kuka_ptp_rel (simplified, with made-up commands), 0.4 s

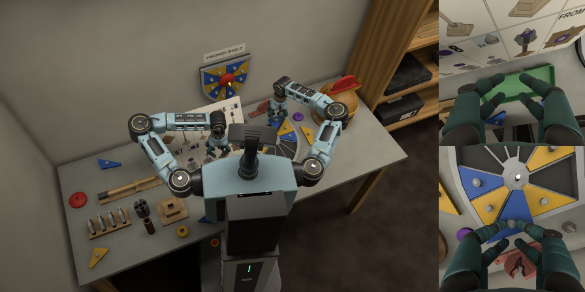R joints 99 41 -111 81 100 -76 -48, 548 -235 85, 0 0 -100, 8 100 0, 12, tips 19 -15 131, 19 14 130, -19 12 130, -19 -12 130. L joints 101 38 -99 128 -84 83 2, 333 79 136, -1 0 -100, 4 -100 0, 22, tips 19 19 131, 19 -19 131, -19 -19 131, -19 19 131. Torso joints 620. Base. Camera -562 154 1515, 56 -5 -83, -10 -100 0

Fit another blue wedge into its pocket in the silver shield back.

R: PTP_REL {A1 -3.50, A2 -0.76, A3 -0.38, A4 -1.65, A5 -1.59, A6 2.96, A7 -0.43}
R: GRIP(10.0)
L: GRIP(21.9)
